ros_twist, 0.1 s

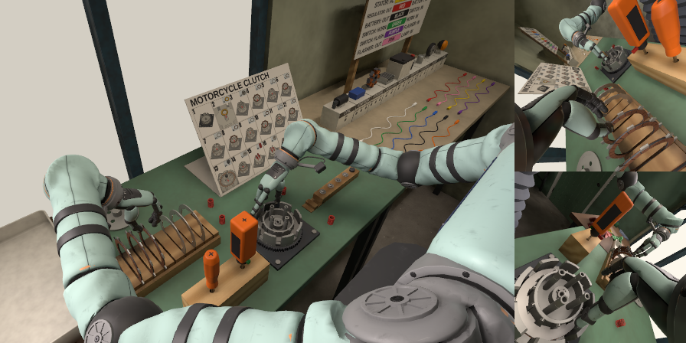R 457 -39 92, 0 17 -99, 0 98 17, 58, tips 13 -9 104, 13 87 105, 5 36 63. L 553 238 149, 0 0 -100, 0 100 0, 18, tips 13 -24 104, 20 -55 105, 6 -55 105. Base. Camera 77 412 709, 52 -56 -65, -70 -72 6

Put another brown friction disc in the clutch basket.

right_twist: {linear: {x: 0.000, y: 0.000, z: 0.000}, angular: {x: 0.00, y: 0.00, z: 0.00}}
right_gripper: {position: 0.058}
right_thumb: {thumb_x: 0.000, thumb_y: 0.000, thumb_z: 0.000}
right_index: {index_x: 0.000, index_y: 0.000, index_z: 0.000}
right_middle: {middle_x: 0.000, middle_y: 0.000, middle_z: 0.000}
left_twist: {linear: {x: 0.005, y: -0.001, z: -0.061}, angular: {x: 0.00, y: 0.00, z: 0.00}}
left_gripper: {position: 0.018}
left_thumb: {thumb_x: 0.000, thumb_y: 0.000, thumb_z: 0.000}
left_index: {index_x: 0.000, index_y: 0.000, index_z: 0.000}
left_middle: {middle_x: 0.000, middle_y: 0.000, middle_z: 0.000}
cmd_vel: {linear: {x: 0.000, y: 0.000}, angular: {z: 0.00}}
